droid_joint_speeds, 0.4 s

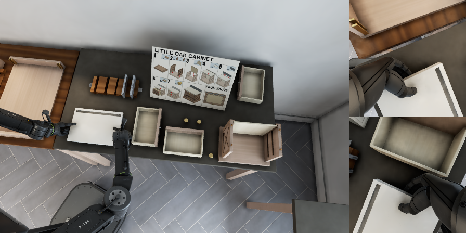R joints 57 24 -87 61 77 -44 120, 588 -56 916, 9 84 -54, 23 -54 -81, 32, tips 12 17 105, 20 61 106, 5 62 105, -9 34 56, -18 33 50. L joints 73 41 -124 102 32 -44 -133, 492 163 917, 67 -50 -54, 24 -54 80, 32, tips 13 -17 105, 20 -62 105, 6 -62 105, -8 -34 55, -18 -33 50. Torso joints 908. Base. Camera 431 -473 2087, 29 16 -94, 49 -87 1

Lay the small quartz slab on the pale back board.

[0.00, 0.00, 0.00, 0.00, 0.00, 0.00, 0.00, 0.79, 0.000, 0.022, 0.000, 0.000, -0.014, 0.000, 0.000, -0.021, 0.000, 0.000, 0.000, 0.000, 0.000, 0.000, 0.000, 0.00, 0.00, 0.00, 0.00, 0.00, 0.00, 0.00, 0.78, 0.000, -0.022, 0.000, 0.000, 0.019, 0.000, 0.000, 0.017, 0.000, 0.000, 0.000, 0.000, 0.000, 0.000, 0.000, 0.000, 0.000, 0.000, 0.000]
